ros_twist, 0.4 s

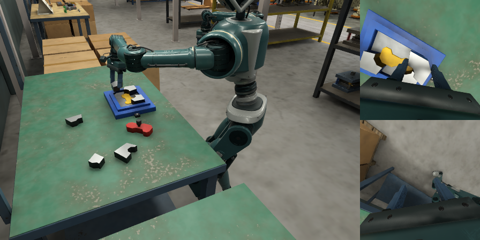R 322 -429 138, 0 -1 -100, -99 -16 0, 70. L 581 185 91, 5 17 -98, 92 -39 -2, 59. Base. Camera -203 1137 632, 34 -77 -54, -91 -41 1

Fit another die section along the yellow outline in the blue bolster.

right_twist: {linear: {x: 0.000, y: 0.000, z: 0.000}, angular: {x: 0.00, y: 0.00, z: 0.00}}
right_gripper: {position: 0.070}
left_twist: {linear: {x: -0.016, y: 0.004, z: -0.010}, angular: {x: 0.00, y: 0.00, z: 0.06}}
left_gripper: {position: 0.049}
cmd_vel: {linear: {x: 0.000, y: 0.000}, angular: {z: 0.000}}
